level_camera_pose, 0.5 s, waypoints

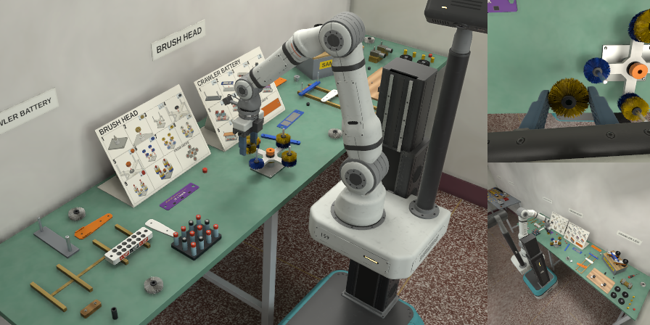R 15 1080 1610, -1 100 0, 56 1 83, 50. Base. Camera 1239, 0 58 82, 100 0 0
R504770652499600500556501583050 B500500500

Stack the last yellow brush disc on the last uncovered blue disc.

R511774665500600500563500577048
